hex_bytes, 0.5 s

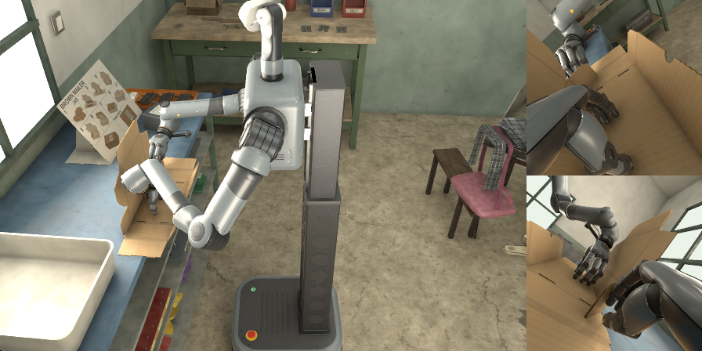R -443 1105 1512, -17 72 -67, -18 -69 -70, 10, tips 17 33 124, 25 59 124, 6 60 125, -14 60 121. L -409 1123 1305, 2 100 1, 3 1 -100, 59, tips 17 -9 123, 27 -85 125, 6 -84 124, -16 -85 121. Base. Camera 1981, -1 61 79, 100 2 0

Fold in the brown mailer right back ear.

9D69FA9857948A9743E458008008007FF80F7FA8008008008008008008008008008008008004AE800800800800800800800800800800800800800800800
